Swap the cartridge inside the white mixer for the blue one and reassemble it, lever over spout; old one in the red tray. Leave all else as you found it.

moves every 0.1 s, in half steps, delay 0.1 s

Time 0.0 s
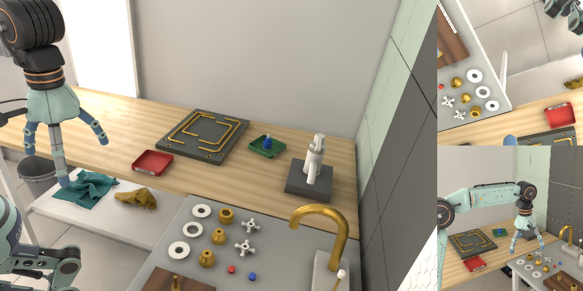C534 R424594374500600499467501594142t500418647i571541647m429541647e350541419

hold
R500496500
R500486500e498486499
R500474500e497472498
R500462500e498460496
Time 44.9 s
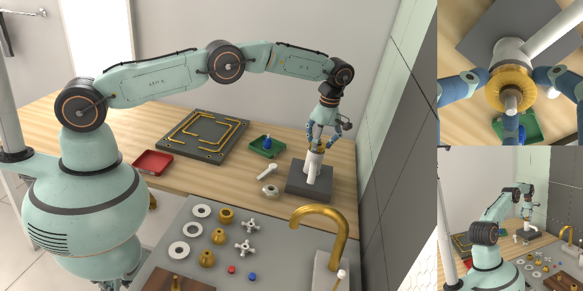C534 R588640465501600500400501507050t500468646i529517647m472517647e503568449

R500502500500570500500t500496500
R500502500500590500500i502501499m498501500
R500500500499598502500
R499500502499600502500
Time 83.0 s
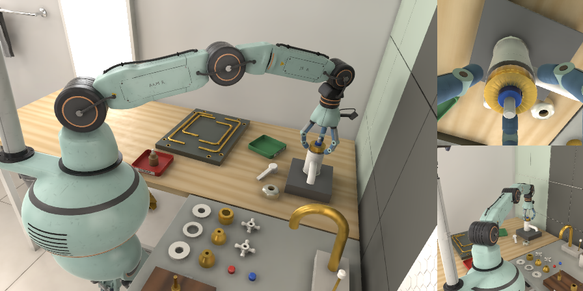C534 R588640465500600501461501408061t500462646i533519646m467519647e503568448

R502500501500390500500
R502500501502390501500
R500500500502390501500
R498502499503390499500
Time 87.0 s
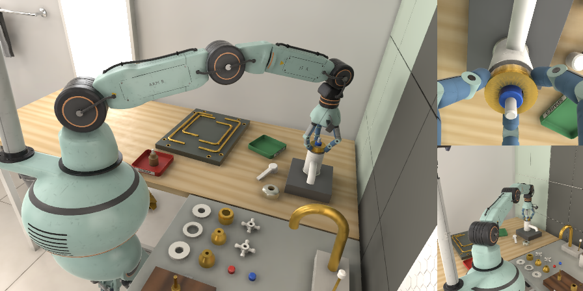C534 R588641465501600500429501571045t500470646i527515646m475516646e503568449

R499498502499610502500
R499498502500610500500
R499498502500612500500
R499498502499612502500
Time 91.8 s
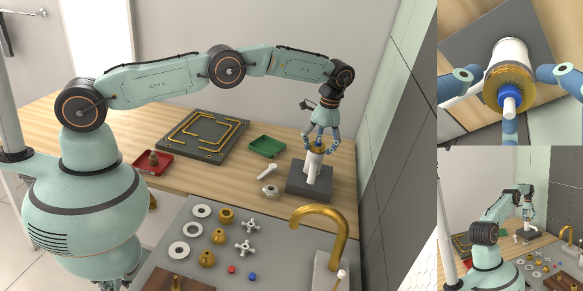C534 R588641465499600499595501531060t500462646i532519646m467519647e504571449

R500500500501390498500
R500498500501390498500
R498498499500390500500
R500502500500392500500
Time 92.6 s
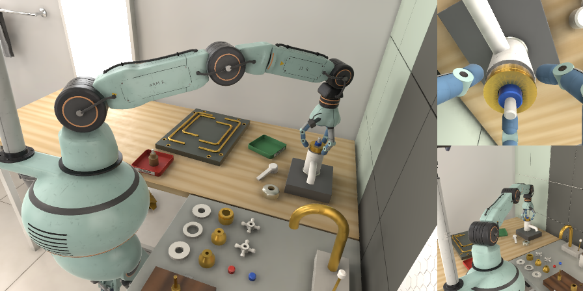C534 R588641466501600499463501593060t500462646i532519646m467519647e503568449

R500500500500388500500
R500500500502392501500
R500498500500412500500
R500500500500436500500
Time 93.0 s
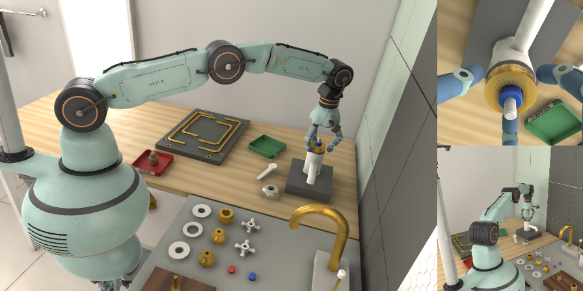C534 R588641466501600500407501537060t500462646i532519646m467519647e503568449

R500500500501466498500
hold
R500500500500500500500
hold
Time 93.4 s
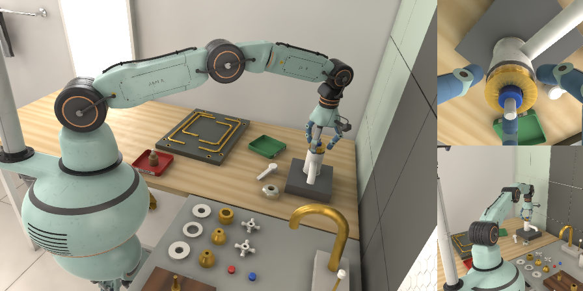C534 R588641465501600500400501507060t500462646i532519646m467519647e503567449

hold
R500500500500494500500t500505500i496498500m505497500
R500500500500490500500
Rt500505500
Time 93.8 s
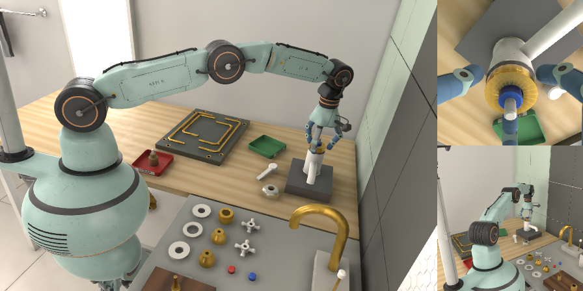C534 R588641466501600500400501506057t500463646i532518646m468518647e503568449

R500500500500498500500t500504500i496498500m505497500
Rt500504500i501500500
R500500500500504500500t500503499i497498499m504498498
R500500500500522500500t500509497i488493496m512493495
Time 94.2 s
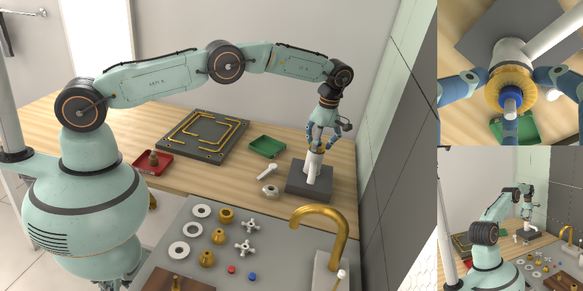C534 R588641466501600500400501503049t500468647i529517646m472516647e503568449

R500500500500546500500t500515494i479488492m520489491
R500498500500578500500t500517494i478488491m521487490
R500498500500600500500
R500498500499610502500
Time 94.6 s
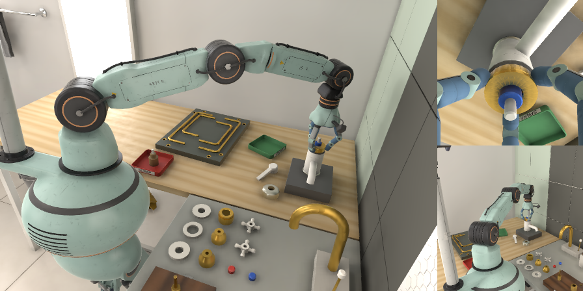C534 R588641466501600500407501536045t500470646i528515646m474515646e503568449

R500498500499610502500
R500498500500610500500i478490491
R499498502500610500500
R499498502499612502500
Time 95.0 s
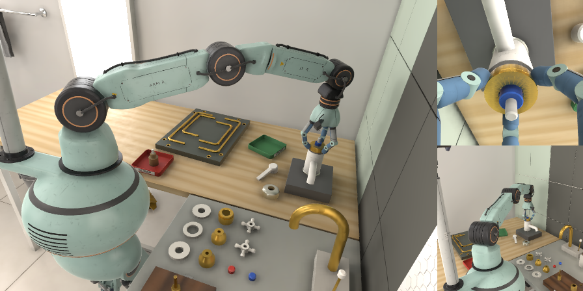C534 R588641465501600499464501593045t500470646i528515646m475515646e503569449

R499498502499612502500
R499498502500610500500
R499498502500610500500
R499498502500612500500
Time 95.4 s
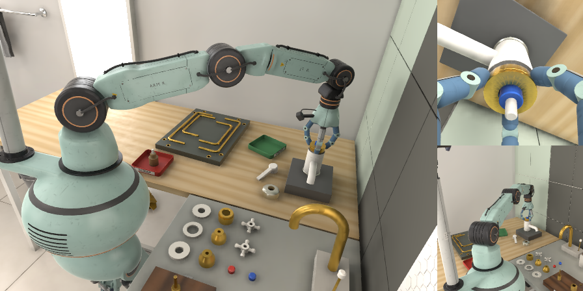C534 R588641465500600499544501590045t500469646i527515646m474515646e503570449

R501498503499614502500
R501498503499612502500
R501498503500612500500
R501498503500610500500
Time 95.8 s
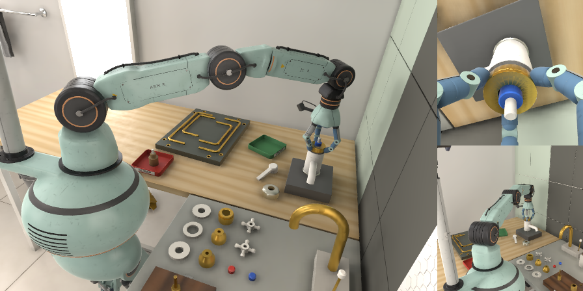C534 R588641465499600499597501526045t500469646i527515646m474514646e504571449

R501498503500612500500
R501498503498612499500
R501498503498612499500
R502498501500612500500
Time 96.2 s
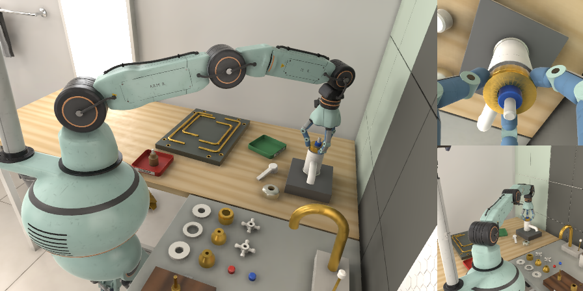C534 R588641465499600500585501447045t500469646i527515646m473514646e504570449

R502498501500612500500
R502498501500610500500
R502498501500612500500
R502498501500614500500
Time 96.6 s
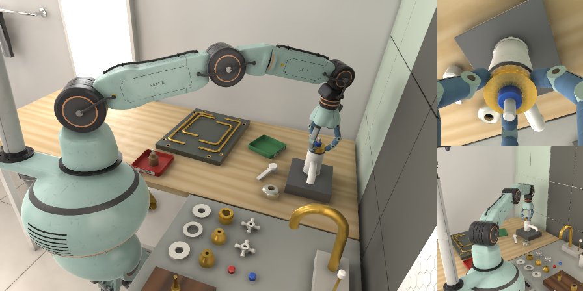C534 R588641465500600501518501402045t500470646i526516646m473515646e503569448

R502498501499612502500
R502498501499612502500
R500498500498608499500
R500498500498586499500
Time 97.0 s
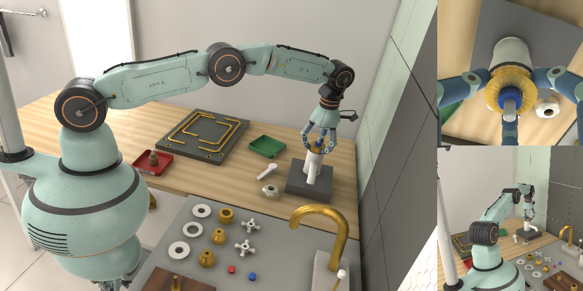C534 R588641466500600501438501422045t500470646i526516646m473515646e503569448

R500498500500562500500
R500498500500534500500
R500498500500512500500
hold
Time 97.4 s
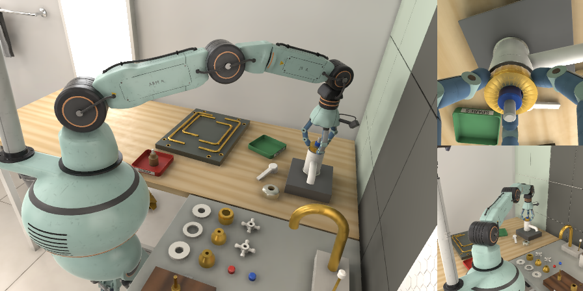C534 R588641465501600501408501460045t500470646i527516646m474515646e503567449

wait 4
R500496500
hold
Ri480488491m520487491
hold
Rt500512496i485491494m516490494
R500498500500498500500t500504499i495497499m506497499
R500498500500496500500t500499500i501501500m499501500
R500500500500496500500t500497500i502501500m498501500
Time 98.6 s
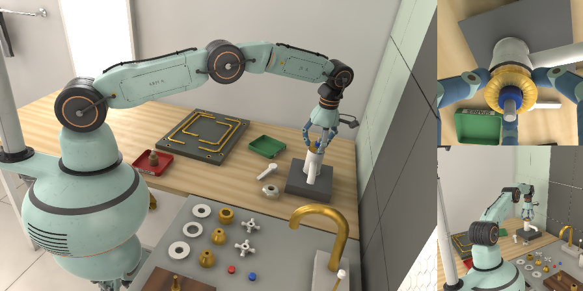C534 R588641465501600501408501460046t500470646i527516646m473515647e503568449

R500500500500494500500t500495500i504502500m496502500
R500500500500478500500t500494500i505502500m495503500
R500500500500456500500
R500500500500428500500i502500500m498501500
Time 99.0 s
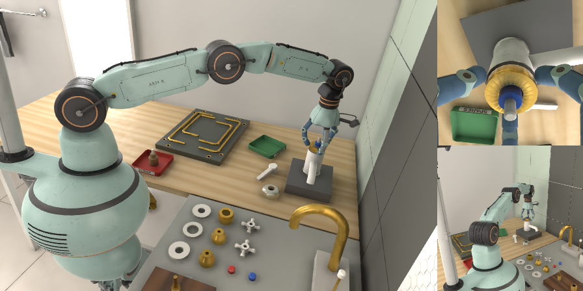C534 R588641466501600501412501452056t500464647i531519646m469518647e503568449

R500500500500406500500
R500500500502400501500
R500500500502396501500
R500500500501394498500
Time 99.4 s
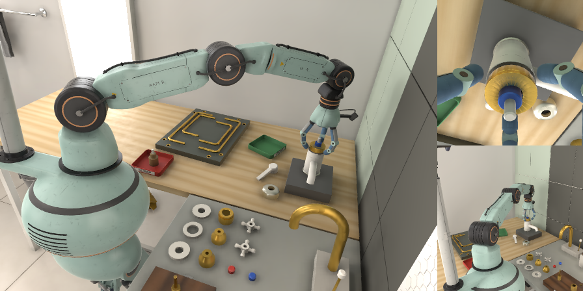C534 R588641466500600501458501409060t500462647i533519646m467519647e503569448

R500500500501396498500
R500500500500394500500
R500500500500396500500
R500500500502394501500
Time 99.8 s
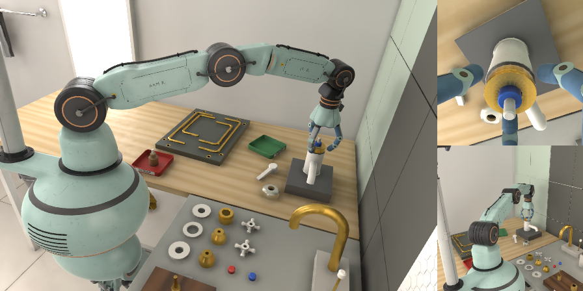C534 R588641465500600500534501406060t500462647i533519646m467519647e503570448

R500500500502396501500
R500502500500396500500
R500498500501400498500
R500498500501420498500
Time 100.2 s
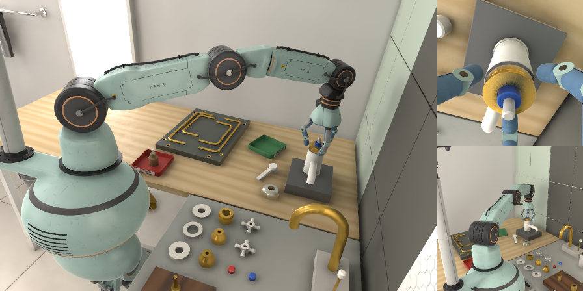C534 R588641465499600500591501458060t500462647i533519646m467519647e504571449

R500498500500442500500
R499502502500468500500
R500502500
R500498500500498500500
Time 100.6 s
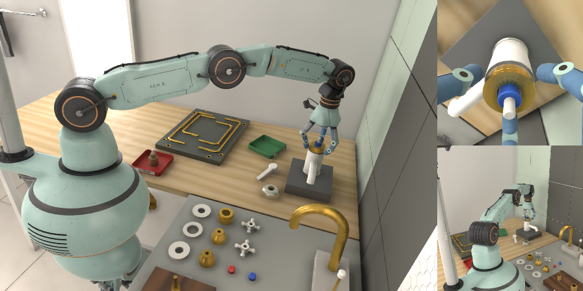C534 R588641466499600500600501502060t500462647i533519646m467519647e504571449

hold
hold
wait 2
R500502500
hold
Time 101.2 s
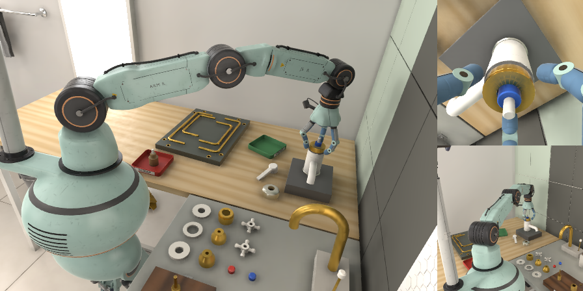C534 R588641466499600500600501503060t500462647i533519646m467519647e504571449

hold
hold
R500500500500496500500t500505500i496498500m505497500
R500500500500490500500
Rt500505500i496498500m505497500
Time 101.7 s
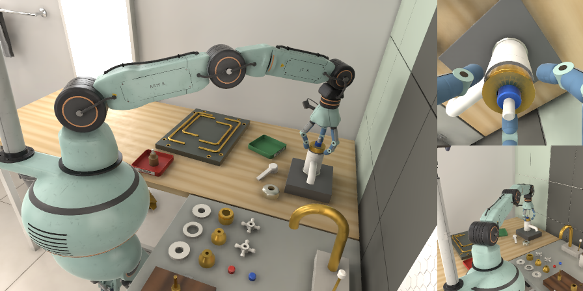C534 R588641466499600500600501504058t500463647i533518646m468518647e504571449

Rt500505500i496498500m505497500
Rt500499500i496498500m502499500
R500500500500502500500t500499500i496498500m501500499
R500500500500520500500t500501499i499500500m502499499
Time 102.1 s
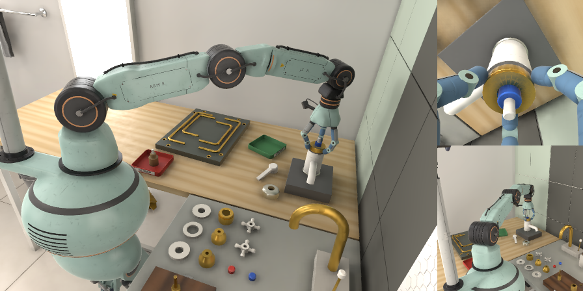C534 R588641466499600500600501508049t500467647i528516647m472516647e504571449

R500500500500544500500t500512497i488493496m514492495
R500500500500570500500t500522493i476487489m526484488
R500500500500588500500t500528488i468482481m533480480
R500500500499596502500i469483482
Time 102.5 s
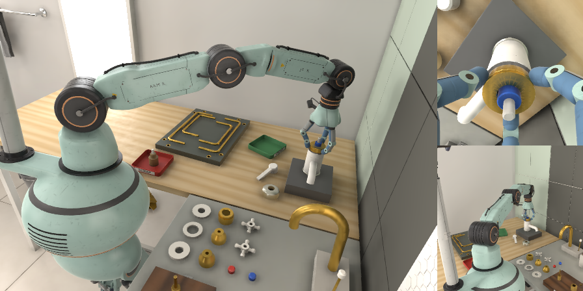C534 R588641466499600500597500476046t500468646i526514646m474517647e504570449

R500500500499600502500m532479481
R500500500500600500500t500525489i469484482
R500500500500600500500
R500500500500600500500
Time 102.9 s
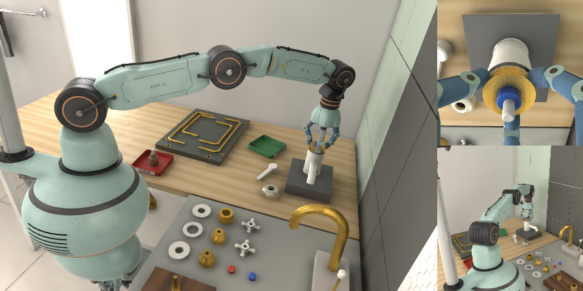C534 R588641465499600501557501418045t500469646i526514646m474517646e504571448

R499500502500600500500
R499500502499600502500
R499500502499596502500
R499500502498580499500i469485482m531477480
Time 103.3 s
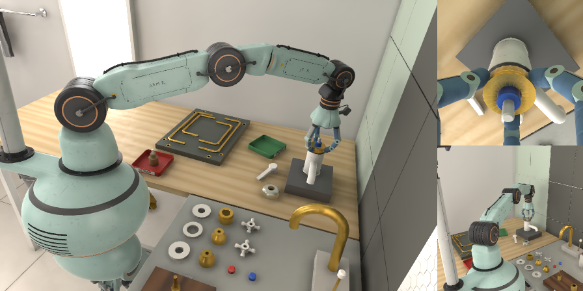C534 R588641465500600501485501401045t500469646i526514646m474517646e503570448

R499500502498560499500
R499498502500544500500
R501498503500534500500i467487482m530475480
R501498503500520500500i466489482
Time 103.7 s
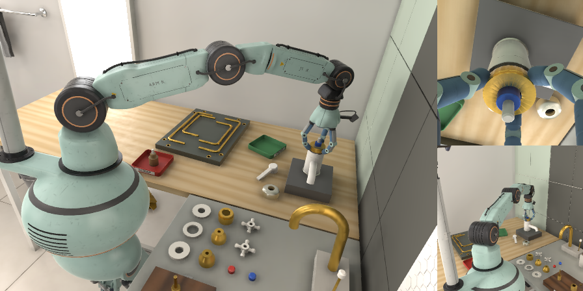C534 R588641465501600501441501419045t500470646i527512646m476519646e503568448

Ri466490482m528473481
hold
Ri465491482m527472481
Rt500519493i475489488m524480487
R501500503500498500500t500506498i490497497m508492497
R501500503500496500500t500499500i501500500m499500500
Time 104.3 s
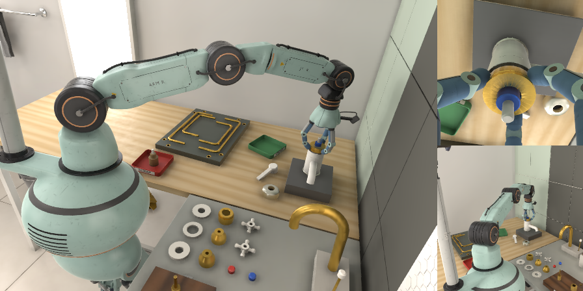C534 R588641465501600501435501424045t500470646i527512646m476520646e503568448

Rt500497500i502502500m497501500
R499498502t500495500i503502500m496502500
R499480502t500483500i514511500m484506500
R500458500t500483501i518514500m482505500
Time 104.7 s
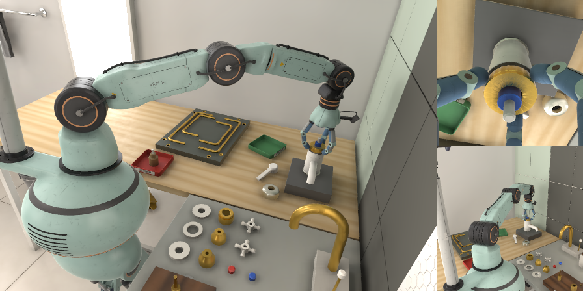C534 R588641465500600501436501423052t500466646i530513646m473522647e503568449

R498442499500498500500i512510500m487503500
R495442497500496500500t500496500i504504500
R475460487500492500500i499500500m499499500
R452480475500488500500
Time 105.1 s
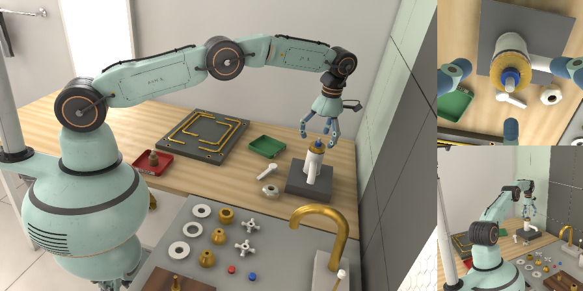C534 R588630465501600501437501422086t500450647i545525646m457526647e502564448

R438498466500484500500
R428522460500476500500
R422546459499470502500
R424560460499468502500
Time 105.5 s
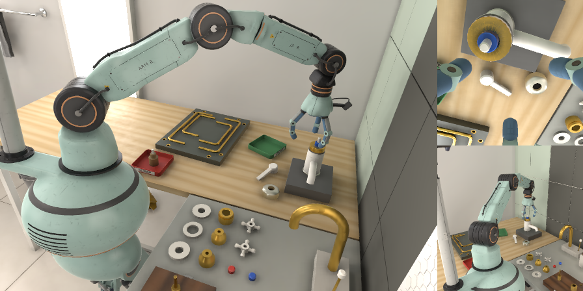C534 R575630459501600501448501415085t500450646i544525647m457525647e492543446

R429570463499468502500
R434580466502468501500
R442584469502470501500
R453584473499472502500
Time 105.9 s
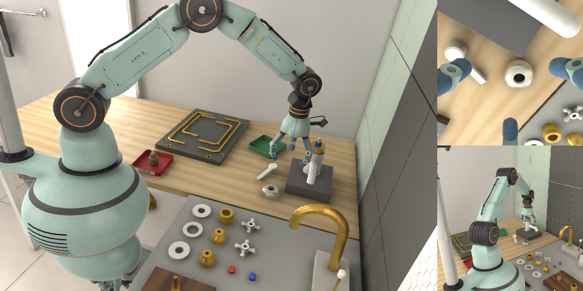C534 R560645451501600501470501405085t500450646i544525647m457525647e487535444

R459584479499476502500
R469568485500482500500
R480546490500490500500
R490522494500496500500
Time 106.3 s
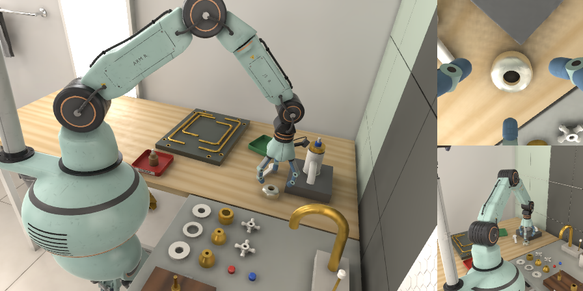C534 R551662446500600501488501401085t500450646i544525647m457525647e490538443

R497506498
hold
hold
R500516500t500505500i495498500m504497500
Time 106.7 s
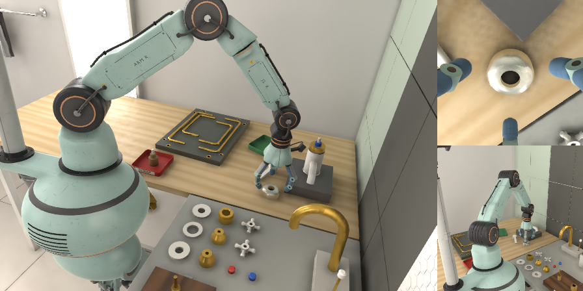C534 R550665445500600501489501401085t500450646i544525647m457525647e490539443

R500532500
R498540499t500505500i496498500m504498500
R498540499t500505500i496497500m505498500
R499530502t500505500i496497500m505498500
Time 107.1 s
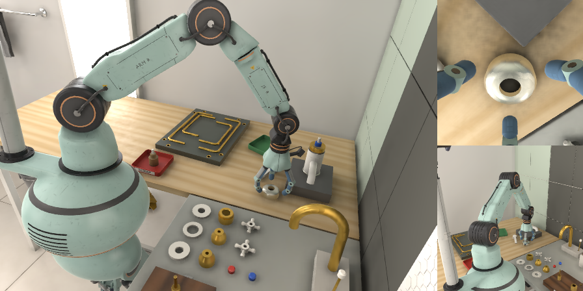C534 R550670445500600501489501401076t500455646i540523647m460523647e493542443

R499518502t500505500i496497500m504497500
R500508500t500505500i496498500m504497500
Rt500505500i495498500m505497500
Rt500505500i496498500m505497500
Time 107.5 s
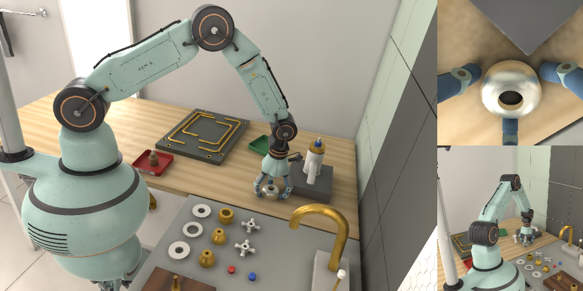C534 R549675445500600501489501401064t500461647i536520647m465520647e495545443

Rt500505500i496497500m505497500
Rt500505500i496497500m502499500
Rt500501500i499500500
Rt500506498i492496498m509495497
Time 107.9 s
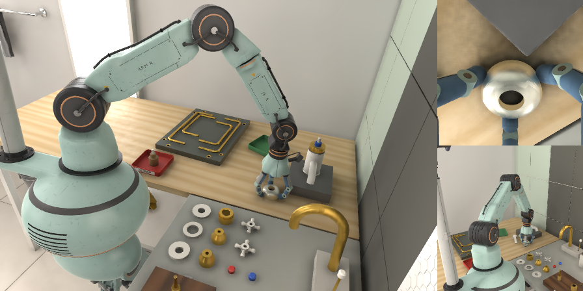C534 R550675445500600501489501401056t500466647i532519647m469518647e494545443

Rt500512496i485491495m516490494
Rt500516494i480488492m521487491
Rt500515495m520488492
R500498500
R500480500
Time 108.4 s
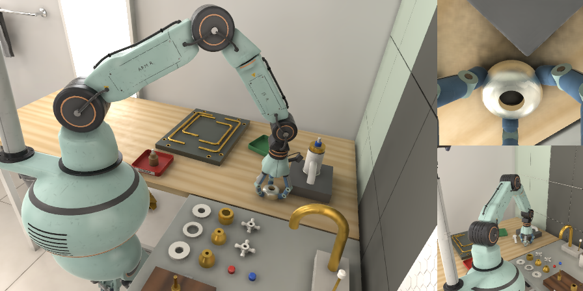C534 R550675445500600501489501401053t500467646i531518646m471517646e495545443

R500458500500496500500
R503436502500482500500
R508420505500466500500
R520412510500446500500
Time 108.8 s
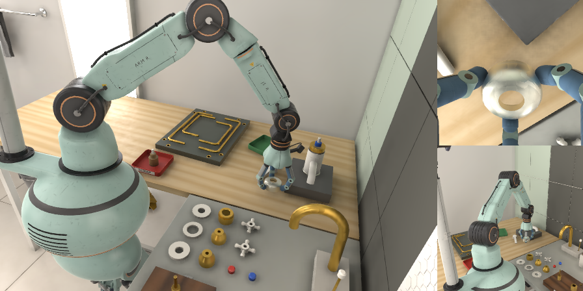C534 R550665446500600501499501400053t500467646i531518646m471517646e491540443

R533408516500430500500
R545414523500422500500
R555418529500416500500
R560426533500412500500
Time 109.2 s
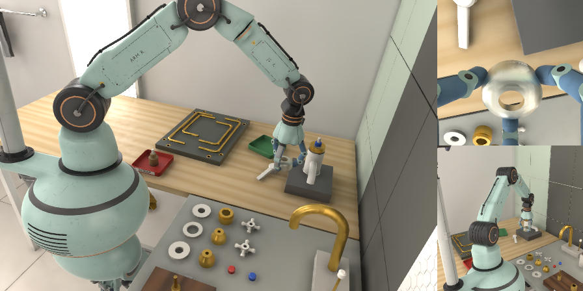C534 R558645449500600501550501413053t500467646i531518646m471517646e486534444

R565432536502412501500
R571440537502414501500
R577448539500418500500
R574460539501428498500
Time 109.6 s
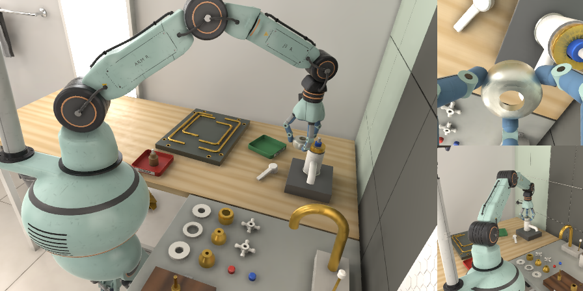C534 R572630457499600500592501462053t500467646i531518646m471517646e490539446

R571472537501442498500
R559492530501454498500
R541520521501468498500
R523538512501484498500
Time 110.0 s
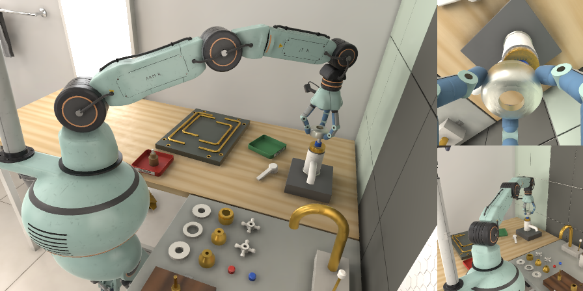C534 R586626464499600500600501501053t500467646i531518646m471517646e500559448

R508542505500494500500
R502532501
R500516500
hold
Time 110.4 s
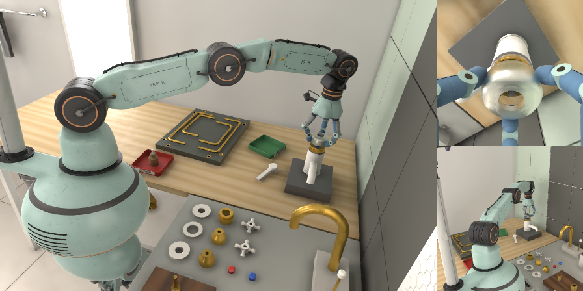C534 R588634465499600499600501506053t500467646i531518646m471517646e503569448

hold
hold
R500510500
R500520500
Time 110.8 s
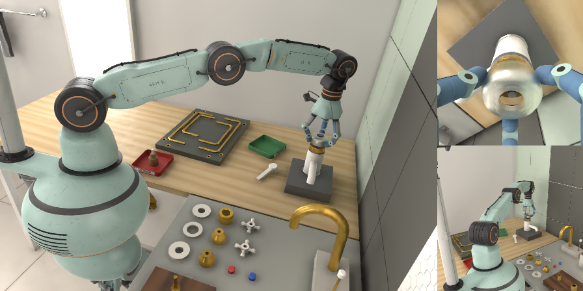C534 R588634465499600500600501506053t500467646i531518646m471517646e503568448

R502526501
R502526501
R500524500
R500520500
